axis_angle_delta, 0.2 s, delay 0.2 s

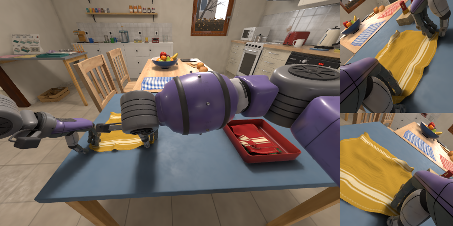R 526 60 15, 1 0 -100, 100 1 1, 17, tips 15 30 125, 21 62 125, 4 61 126, -13 62 122. L 509 253 17, 0 0 -100, -89 46 0, 21, tips 15 -28 124, 21 -65 125, 4 -65 125, -12 -63 122. Base. Camera 234 -4 338, 82 -4 -57, -5 -100 0

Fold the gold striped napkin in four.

right position: 0.5 0.0 -0.1; rotation: -0.43 -0.85 0.32 0.1; gripper: 0.0; thumb: 0.0 1.0 -0.1; index: 0.0 -0.8 0.0; middle: 0.0 -1.0 0.0; ring: 0.0 -1.0 0.0
left position: 0.0 0.0 0.0; gripper: 1.0; thumb: 0.0 -0.4 0.0; index: 0.0 0.8 0.0; middle: 0.0 0.6 0.0; ring: 0.0 1.0 0.0
base: 0.0 0.0 0.0
